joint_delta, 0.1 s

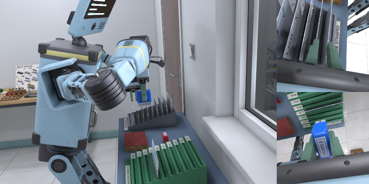R joints 114 64 -73 131 110 -105 -109, 321 -270 370, 1 1 -100, -1 -100 -1, 26. L joints 28 96 -48 103 -37 60 -114, 295 421 149, -1 -72 -69, -100 4 -3, 18. Torso joints 488. Base. Camera 260 -1280 681, 4 96 -27, 99 -6 -8

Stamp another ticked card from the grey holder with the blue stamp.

R500499500500500500500474 L491535451501557457425500
